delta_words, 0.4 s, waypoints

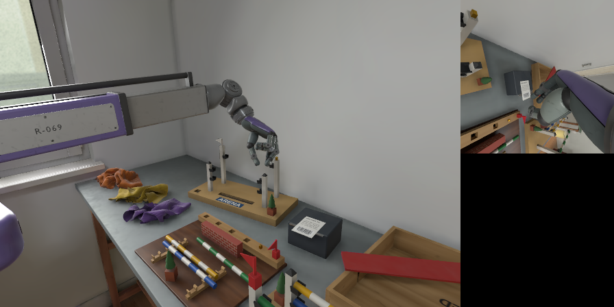R 84 270 759, -10 91 -41, 99 6 -11, 14, tips 15 33 122, 24 62 123, 6 62 123, -8 32 79, -18 32 70. Base. Camera 512, -1 30 95, 100 4 0

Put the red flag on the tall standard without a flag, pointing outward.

R right 11 down 69 near 120 tipnear 4 cw 26 open 1t500500500i500500500m500499500r500500500l500500500 B500500500
